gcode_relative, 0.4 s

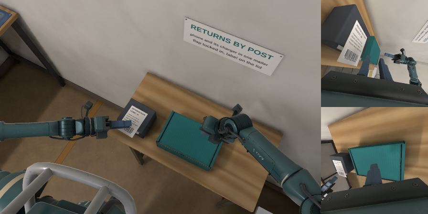R 485 -142 138, 6 40 -92, 0 -92 -40, 0. L 412 134 138, 50 -79 -34, 2 -39 92, 26. Base. Camera 166 -141 1055, 35 19 -92, 38 -93 -4

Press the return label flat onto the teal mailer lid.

T2 G91 G1 X-29.6 Y41.5 Z-38.5 A-15.2 B6.1 C0.9 S28.6
